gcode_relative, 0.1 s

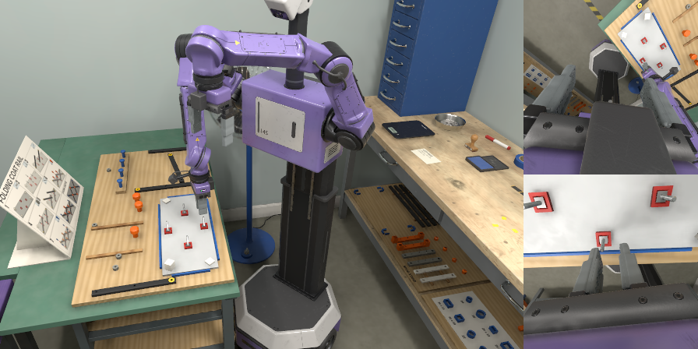R 367 -146 101, 0 0 -100, -52 -86 0, 26. L 520 77 529, 0 0 -100, 0 -100 0, 94. Base. Camera 1164 729 1001, -67 -51 -54, -62 79 2

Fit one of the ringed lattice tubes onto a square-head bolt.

T1 G91 G1 X0.2 Y-0.5 Z0.1
T2 G91 G1 X0.1 Y-0.6 Z0.0
M100 (base) 0.0 0.0 -2.5
